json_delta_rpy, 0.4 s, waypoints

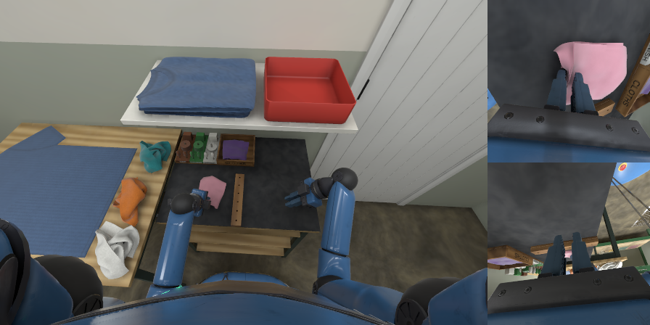R 429 -157 90, 0 60 -80, -100 0 0, 15. L 446 184 21, 47 -9 -88, 86 -18 48, 14. Head 3 54. Camera 102 4 795, 58 3 -81, 5 -100 0

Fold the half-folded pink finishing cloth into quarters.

{"right": {"position": {"x": 0.3, "y": 0.1, "z": -0.3}, "rotation": {"roll": -0.2, "pitch": -0.1, "yaw": -0.1}}, "left": {"position": {"x": 2.0, "y": 0.1, "z": 1.2}, "grip": 0.07}, "head": {"pan": 0.1, "tilt": 0.0}}
